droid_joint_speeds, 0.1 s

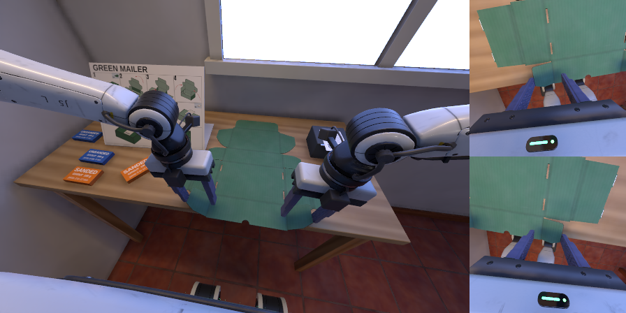R joints 120 40 -121 129 -77 63 -99, 337 -132 850, 0 9 -100, -2 -100 -9, 71. L joints 120 42 -122 128 -77 63 -104, 344 139 851, 0 -10 -100, -2 -100 10, 72. Torso joints 276. Base. Head 8 47. Camera 148 11 1245, 68 10 -73, 14 -99 0

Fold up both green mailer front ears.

[-0.02, 0.00, 0.26, -0.04, 0.18, -0.13, 0.00, 0.46, -0.03, 0.01, 0.26, -0.04, 0.23, -0.13, -0.01, 0.45, -0.002, 0.000, 0.000, 0.00, 0.00, 0.00]
